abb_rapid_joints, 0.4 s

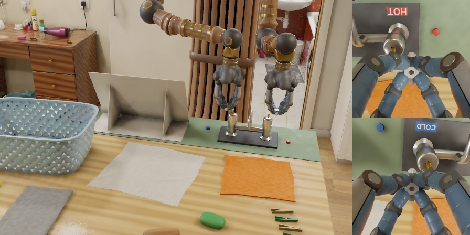R joints 5 47 -85 82 46 -87 20, 547 165 163, 1 0 -100, 56 83 0, 15, tips 0 -17 179, 18 0 179, -1 18 180, -17 0 178. L joints -1 1 17 109 -1 -108 -56, 517 373 161, 1 1 -100, -77 63 0, 16, tips 0 17 178, 17 0 179, 0 -18 179, -19 0 178. Torso joints 619. Base. Camera 2168 461 899, -85 -27 -44, -32 95 2
T_ROB_R: MoveAbsJ [4.9,46.8,-85.3,81.7,46.0,-87.5,19.7], vmax, fine, tool0;
T_ROB_R: g_MoveTo 15.3;
T_ROB_R: Set_thumb [0.0,-16.5,179.0];
T_ROB_R: Set_index [18.0,0.5,179.3];
T_ROB_R: Set_middle [-0.9,18.4,179.7];
T_ROB_R: Set_ring [-17.3,0.2,178.0];
T_ROB_L: MoveAbsJ [-0.6,0.5,17.3,108.7,-0.6,-108.4,-56.2], vmax, fine, tool0;
T_ROB_L: g_MoveTo 15.5;
T_ROB_L: Set_thumb [0.0,16.6,178.4];
T_ROB_L: Set_index [16.6,0.2,178.8];
T_ROB_L: Set_middle [-0.3,-18.5,179.2];
T_ROB_L: Set_ring [-18.6,-0.1,178.0];
Set_torso [618.7];
Set_base [0.0,0.0,0.0];

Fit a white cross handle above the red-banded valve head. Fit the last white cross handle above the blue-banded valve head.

T_ROB_R: MoveAbsJ [1.6,46.1,-84.3,81.9,45.7,-88.3,27.4], vmax, fine, tool0;
T_ROB_R: g_MoveTo 0.8;
T_ROB_R: Set_thumb [0.0,2.3,168.0];
T_ROB_R: Set_index [-9.9,-0.6,161.4];
T_ROB_R: Set_middle [0.2,-11.4,160.9];
T_ROB_R: Set_ring [6.5,0.2,162.2];
T_ROB_L: MoveAbsJ [-2.6,-1.7,15.3,111.3,0.3,-109.5,-51.7], vmax, fine, tool0;
T_ROB_L: g_MoveTo 0.5;
T_ROB_L: Set_thumb [0.0,-1.3,167.5];
T_ROB_L: Set_index [-9.3,0.1,162.0];
T_ROB_L: Set_middle [0.4,9.3,161.4];
T_ROB_L: Set_ring [5.2,-0.1,163.0];
Set_base [0.0,0.1,0.0];
